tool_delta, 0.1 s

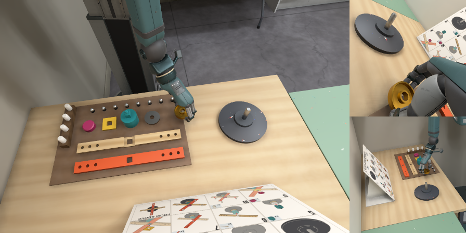R 5 560 362, 0 100 0, 62 0 -78, 53, tips 15 11 125, 22 78 125, 4 78 126. Base. Camera 605, -4 86 52, 100 5 0

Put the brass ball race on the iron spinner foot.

R533535481500500493485t501518498i500488498m500493499 B500500500
